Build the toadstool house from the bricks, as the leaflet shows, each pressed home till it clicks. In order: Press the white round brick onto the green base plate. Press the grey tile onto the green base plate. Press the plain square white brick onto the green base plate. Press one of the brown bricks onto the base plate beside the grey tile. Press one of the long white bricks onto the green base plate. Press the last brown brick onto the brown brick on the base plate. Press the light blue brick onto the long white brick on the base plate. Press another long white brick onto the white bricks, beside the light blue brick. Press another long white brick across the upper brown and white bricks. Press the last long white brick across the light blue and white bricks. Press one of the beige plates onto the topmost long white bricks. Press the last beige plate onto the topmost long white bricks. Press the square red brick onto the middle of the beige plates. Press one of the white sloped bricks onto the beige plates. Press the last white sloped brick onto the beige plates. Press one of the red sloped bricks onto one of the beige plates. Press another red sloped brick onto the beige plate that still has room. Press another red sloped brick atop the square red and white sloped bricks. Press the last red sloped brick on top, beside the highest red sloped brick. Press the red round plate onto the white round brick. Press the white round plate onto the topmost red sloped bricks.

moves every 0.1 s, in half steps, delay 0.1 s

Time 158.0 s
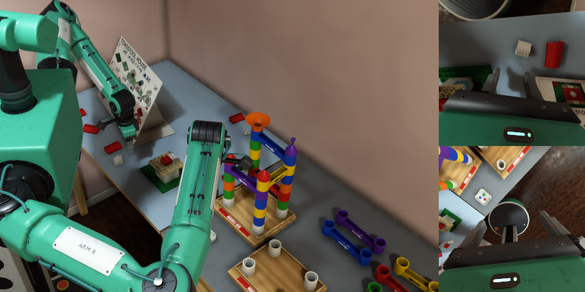C540 R498712451500600500509500400110e483671359 L420787585500600500458500591048e362677633

L460524496500510500500e511488502
L483514496500506500500e519496504
L495504497e509502502
hold
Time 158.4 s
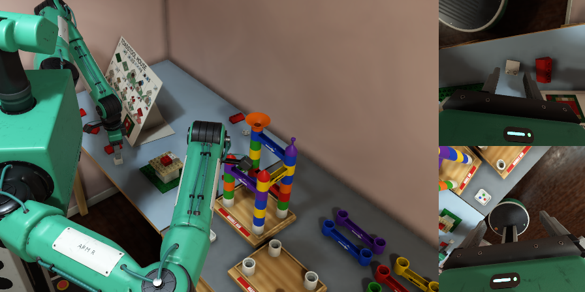C540 R498712451500600500509500400110e483671359 L410791584500600500465500594048e361674632

hold
L498510500
L498524500
L498534500e545514511
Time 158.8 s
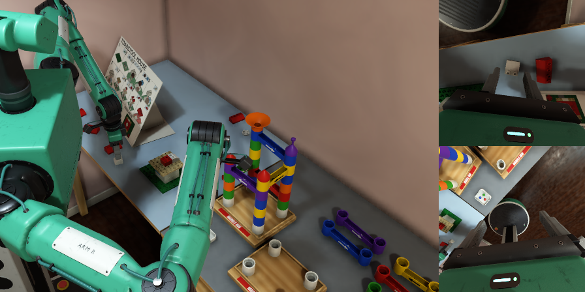C540 R498712451500600500509500400110e483671359 L410792585500600500465500594048e362674633

L498538498e549518510
L498528498
L500512498
hold
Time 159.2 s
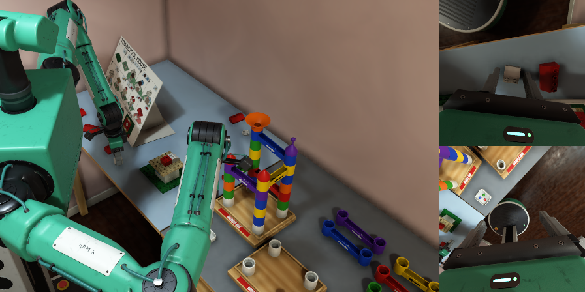C540 R498713451500600500509500400110e483671359 L410800585500600500465500594048e370677635

hold
L498498498502500500471
hold
hold
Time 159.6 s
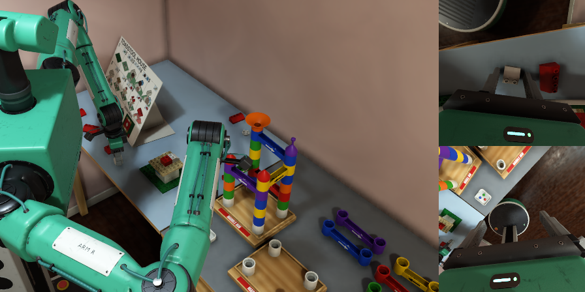C540 R498712451500600500509500400110e483671359 L410800585500600500465500594040e370678635

hold
L500492498
L500464498
L502438500
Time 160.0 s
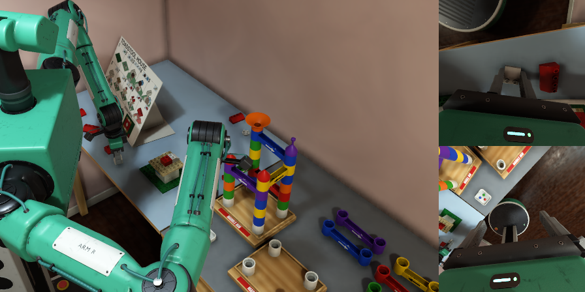C540 R498712451500600500509500400110e483671359 L410800585500600500465500594030e370677635

L520438500500494500500
L546456502500490500500
L575474506500488500500
L592484507500488500500
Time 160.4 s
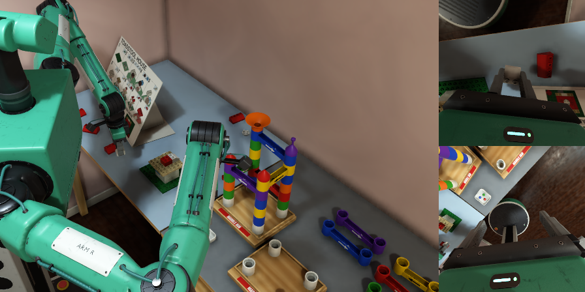C540 R498712450500600500509500400110e483671359 L415788585500600500461500592030e363673633

L597480501500488500500
L592472490500488500500
L578456473500488500500
L562444456500488500500
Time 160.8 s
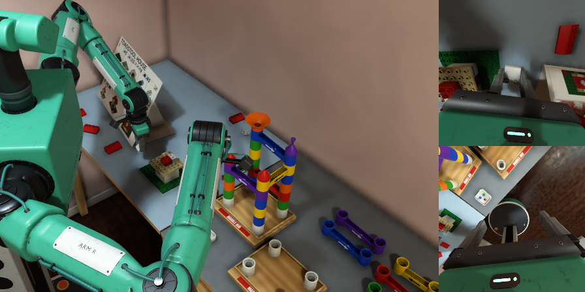C540 R498713451500600499509500400110e483671360 L436784586500600500453500588030e375679635

L548448436502488500500
L538458422502488500500
L533476417500488500500e594528498
L528492422500488498500e594526492
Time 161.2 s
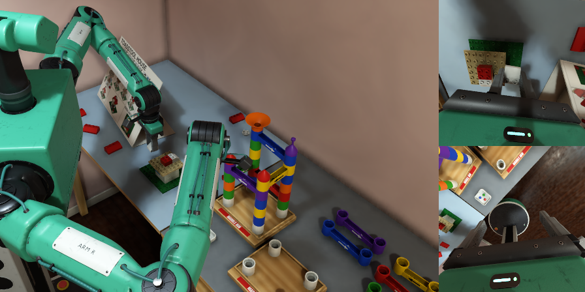C540 R498712451500600500509500400110e483671359 L446774575500600501446499584030e389685636

L520508440500488498500e579522489
L510518461500488500500
L504514481
hold
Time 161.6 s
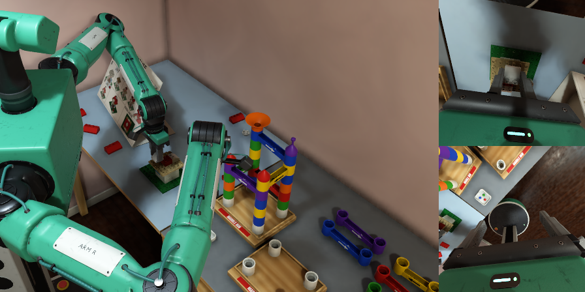C540 R498713451500600500509500400110e483671359 L452775560500600501437500578030e405689634

hold
hold
L498500500
L498506502
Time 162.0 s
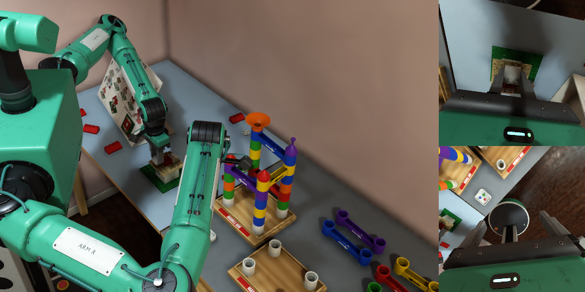C540 R498712451500600500509500400110e483671359 L452775560500600500437500577030e407690634

L498518500
L498528500
L500524502
L503516503
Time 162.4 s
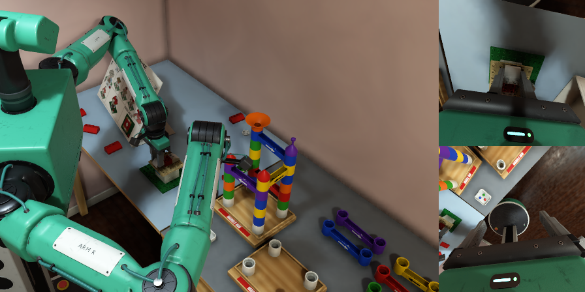C540 R498712451500600500509500400110e483671359 L452780560500600500437500577030e407691634

L502508500
L501502496
L500500498
L496500501
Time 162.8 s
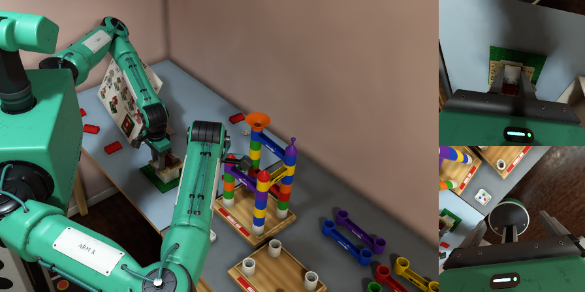C540 R498712451500600500509500400110e483671359 L453782560500600501437500577030e408692633

L498500500
L499502496
hold
L498506498
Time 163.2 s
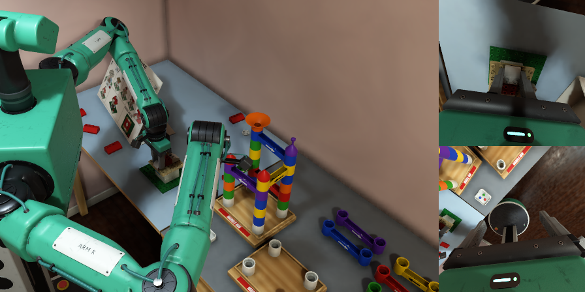C540 R498712451500600500509500400110e483671359 L453782560500600501437499577030e408692633

L498520498
L498534498
L498532498
L498532500498500500500
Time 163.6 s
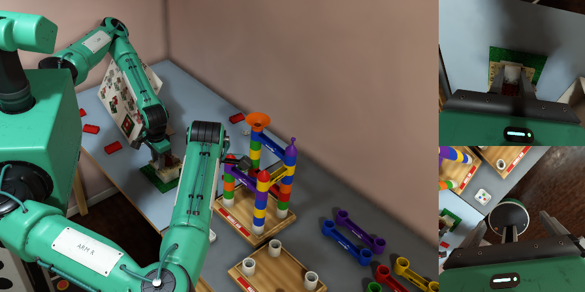C540 R498712450500600500509500400110e483671359 L453783560500600501437500577030e409693633

hold
hold
L498516500
L498500500
